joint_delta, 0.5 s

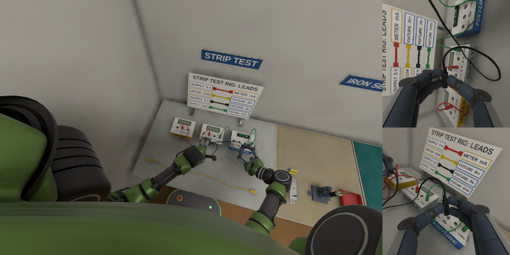R joints 28 -18 96 61 -91 -22, 450 -181 191, 85 45 -29, 53 -75 39, 6, tips 0 -12 143, 12 10 147, -12 11 146. L joints -38 -18 107 -4 -70 32, 438 18 175, 84 -17 -52, -53 -3 -85, 6, tips 0 9 144, 12 -15 146, -12 -13 146. Torso joints 769. Base. Camera 93 16 1005, 44 12 -89, 26 -97 0

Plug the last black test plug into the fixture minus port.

R480519384694574470494t500522488i500479490m500480490 L479522367534936757494t500477487i500520491m500521490 B500500500
